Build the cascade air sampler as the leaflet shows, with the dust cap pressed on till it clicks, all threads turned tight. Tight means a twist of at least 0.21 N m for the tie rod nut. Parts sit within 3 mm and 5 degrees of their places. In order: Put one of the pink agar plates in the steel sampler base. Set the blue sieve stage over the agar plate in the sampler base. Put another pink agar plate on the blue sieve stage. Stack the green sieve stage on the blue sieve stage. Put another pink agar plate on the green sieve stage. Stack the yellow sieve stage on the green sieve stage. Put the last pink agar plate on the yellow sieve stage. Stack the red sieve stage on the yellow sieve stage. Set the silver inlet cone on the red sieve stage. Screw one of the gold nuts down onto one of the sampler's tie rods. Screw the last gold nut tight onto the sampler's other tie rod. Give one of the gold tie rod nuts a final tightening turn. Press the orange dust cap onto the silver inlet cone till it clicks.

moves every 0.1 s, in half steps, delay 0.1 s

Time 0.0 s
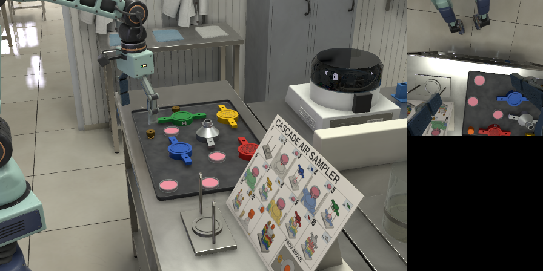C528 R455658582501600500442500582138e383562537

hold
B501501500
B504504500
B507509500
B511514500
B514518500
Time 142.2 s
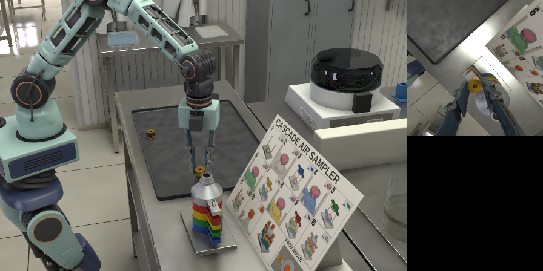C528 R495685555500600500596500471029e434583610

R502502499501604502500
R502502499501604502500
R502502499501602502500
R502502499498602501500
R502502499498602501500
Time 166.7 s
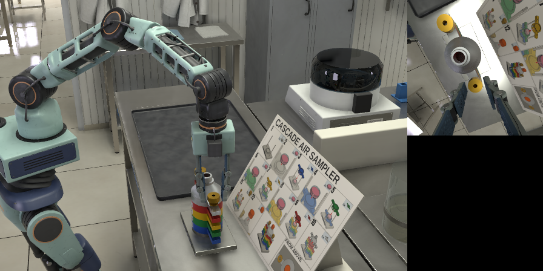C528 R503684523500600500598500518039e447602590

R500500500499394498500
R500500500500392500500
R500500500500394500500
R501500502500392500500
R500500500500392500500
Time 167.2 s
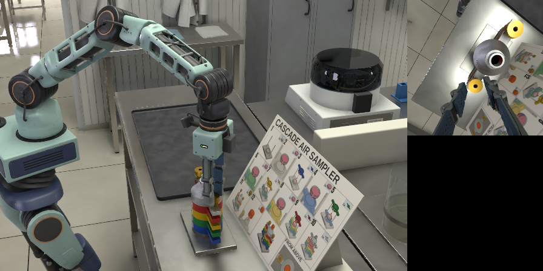C528 R503684523500600500536500593039e444599587

R500500500502394499500
R500500500502394499500
R500500500499392498500e490492489
R500498500499392498500
R500498500500392500500
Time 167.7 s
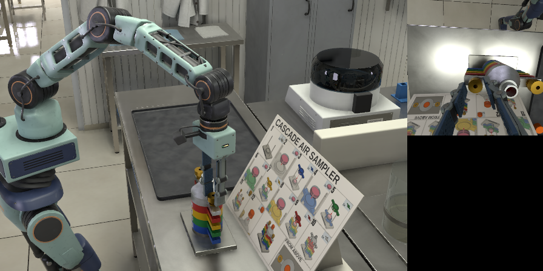C528 R503684523500600500439500579039e440597582

R500500500500394500500
R500502500502394499500
R500500500501394497500
R500500500499400498500
R501500502500438500500
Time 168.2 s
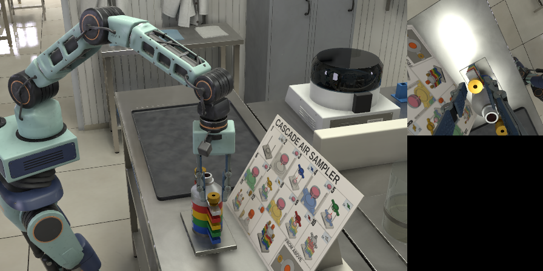C528 R503684523500600500401500490039e436596577

R501500502500478500500
hold
R498498501500500500483
R500500500
hold
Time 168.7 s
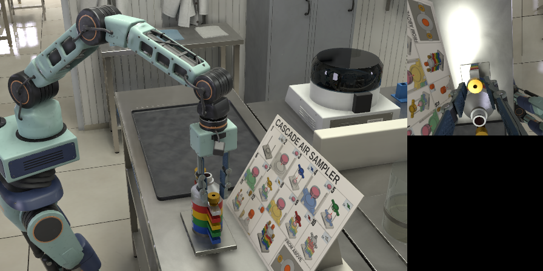C528 R503684523500600500407500462037e435595576

hold
hold
hold
R500500500500502500490
hold
R500500500500500500500
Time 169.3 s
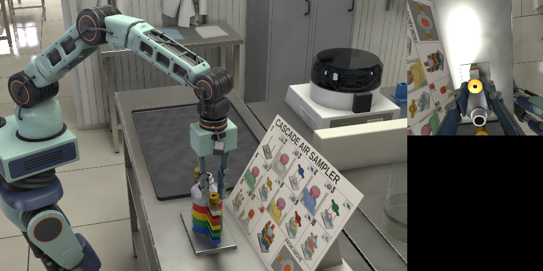C528 R503684523500600500407500463028e435595576

hold
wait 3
R500500500500546500500
R500500500500590500500e515504520
R500502500500604500500
R500502500501608502500
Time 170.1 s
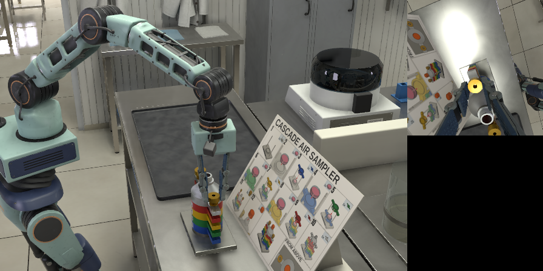C528 R503684523500600500400500495028e437596578

R500502500501606502500
R500502500499608503500
R500502500499608503500
R500502500501606502500
R500502500501608502500
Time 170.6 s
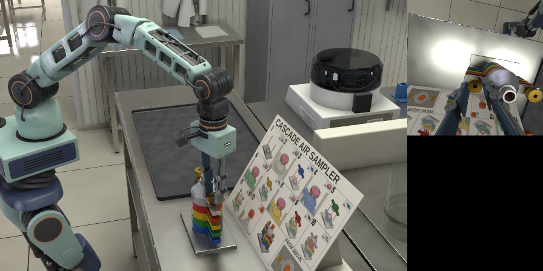C528 R503684523500600500444500583028e440597583

R500502500501606502500
R499502498501608502500
R499502498500606500500e518512518
R499502498500608500500
R499502498501608502500
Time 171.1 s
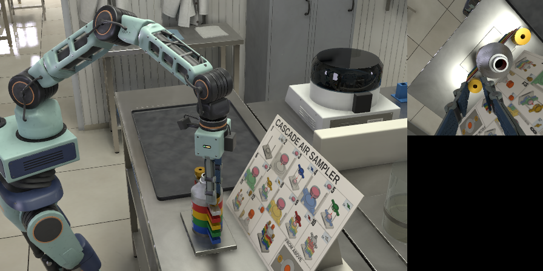C528 R503684523500600500541500591028e444599587

R499502498501608502500
R499502498500606500500
R499502498498606501500
R501502497499608503500
R501502497501606502500
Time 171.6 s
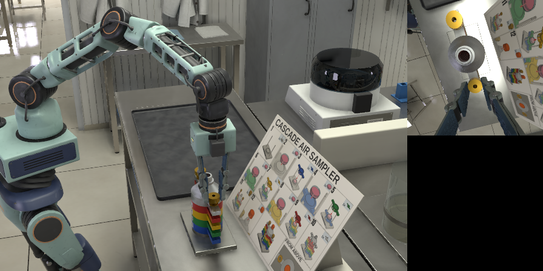C528 R503684523500600500599500512028e447602591

R501502497501608502500e516520514
R499500498499608503500
R499500498499608503500
R501500497499608503500
R501500497501608502500
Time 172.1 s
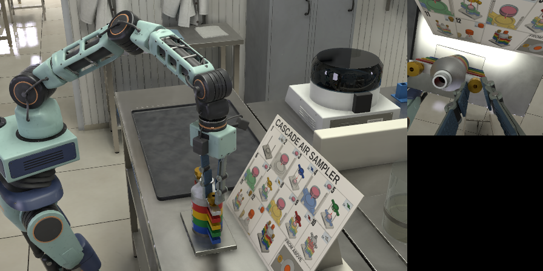C528 R503684524500600500563500422028e451606594

R501500497501608502500
R501500497500608500500
R501500497500606500500e512520510
R501500497500600500511
R501500497500562500500
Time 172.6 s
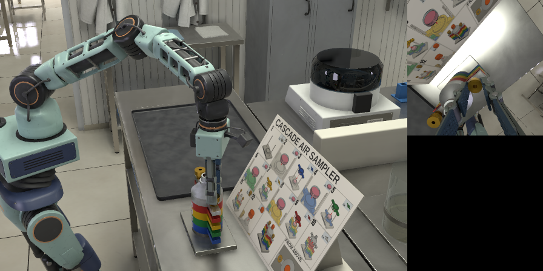C528 R503684524500600500466500406028e454610596

hold
hold
R500500500500492500500
R500500500500454500500
R500500500500414500500
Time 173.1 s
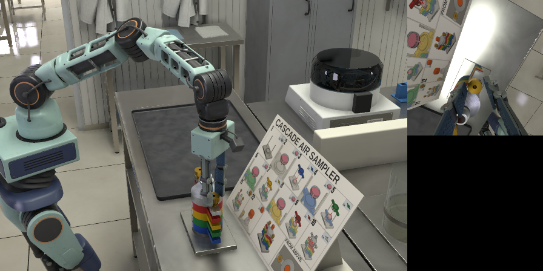C528 R503684523501600500444500417039e454611597

R500500500500398500500
R500500500500394500500
R500500500499392498500e494488496
R500498500499392498500
R499500503500394500500
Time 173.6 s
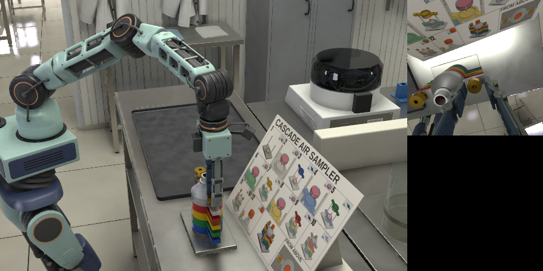C528 R503684523500600500533500406039e452608595

R500500500500394500500
R500500500500392500500
R500500500500392500500
R500500500501394497500
R500500500502394499500e489490488
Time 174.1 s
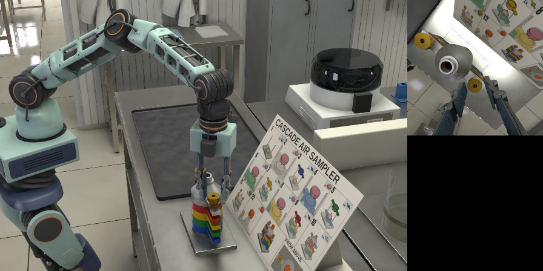C528 R503684523500600500598500478039e449604592

R500500500500394500500
R501500502500392500500
R498500501500394500500
R500500500501392497500
R500500500501392497500
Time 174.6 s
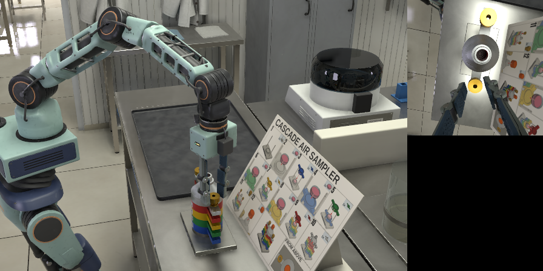C528 R503684523500600500570500571039e445600588

R500500500500392500500e491494491
R500500500500392500500
R501500502500394500500
R499498498499394498500
R500500500499392498500
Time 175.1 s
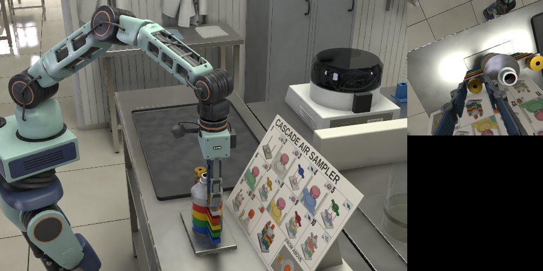C528 R503684523500600500476500597039e442598584

R500500500500394500500
R500500500500394500500
R500500500502394499500
R500500500502394499500
R500500500499392498500e490496489
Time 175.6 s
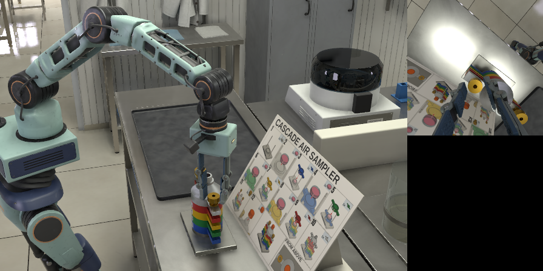C528 R503684523500600500404500530039e438596579

R500500500499400498500
R501500502500438500500
hold
R500500500500498500500
R500500500500500500482
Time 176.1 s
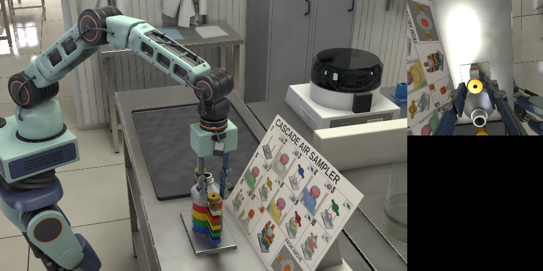C528 R503684523500600500407500463039e436596577

hold
R500500500
hold
hold
hold
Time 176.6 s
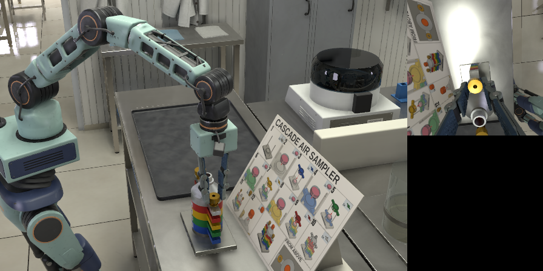C528 R503684523500600500407500462029e436596577

R500500500500500500490
hold
hold
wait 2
R500500500500546500500
R500500500500592500500
